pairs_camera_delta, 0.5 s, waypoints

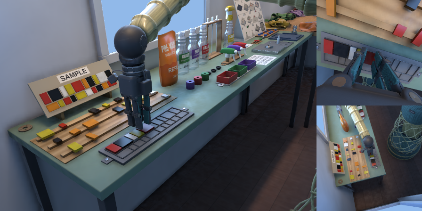R -57 41 785, 7 90 43, 63 -37 69, 24. Camera 414, -7 -90 -43

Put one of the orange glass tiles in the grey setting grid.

position x=-113 y=+8 z=-23 rotation rx=-0.3 ry=-2.6 rz=-0.9 grip=-1
